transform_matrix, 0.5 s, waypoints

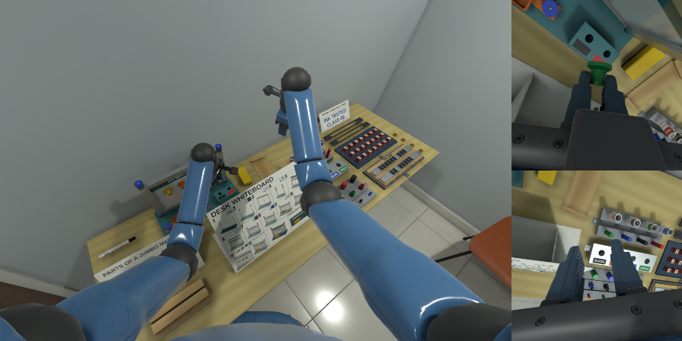R 718 -107 395, 29 0 -96, 84 -48 26, 33. L 628 155 198, 26 -3 -97, 89 -38 25, 17. Base. Head 0 52. Camera 106 0 918, 62 0 -78, 0 -100 0
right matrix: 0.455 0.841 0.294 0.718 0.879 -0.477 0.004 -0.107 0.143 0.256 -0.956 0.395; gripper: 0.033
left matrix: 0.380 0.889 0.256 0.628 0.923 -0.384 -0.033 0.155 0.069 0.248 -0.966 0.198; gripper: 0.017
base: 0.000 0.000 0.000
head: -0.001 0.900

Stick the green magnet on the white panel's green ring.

left matrix: 0.487 0.830 0.271 0.631 0.803 -0.548 0.237 0.199 0.345 0.103 -0.933 0.246; gripper: 0.009
head: 0.000 0.902
